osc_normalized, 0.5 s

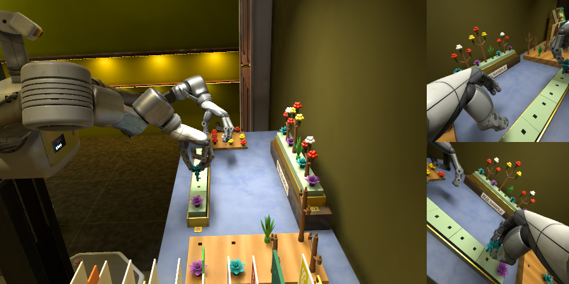R 570 -108 135, 0 -1 -100, 99 13 0, 16, tips 16 33 134, 26 64 135, 7 67 136, -11 45 64. L 630 141 111, -9 -41 -91, -92 39 -9, 62, tips 12 -12 134, 25 -89 136, 7 -90 135, -11 -44 71. Base. Camera 640 -918 586, -2 91 -42, 100 0 -5

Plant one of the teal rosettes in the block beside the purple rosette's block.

[-0.008, 0.148, -0.143, 0.000, 0.000, 0.000, 0.97, 0.000, 0.002, 0.006, 0.000, 0.000, 0.000, -0.003, -0.004, -0.006, 0.000, 0.000, 0.000, 0.000, 0.003, -0.001, 0.000, 0.000, 0.000, -0.19, 0.000, 0.000, 0.000, 0.000, 0.000, 0.000, 0.000, 0.000, 0.000, 0.000, 0.000, 0.000, 0.000, 0.000, 0.000]
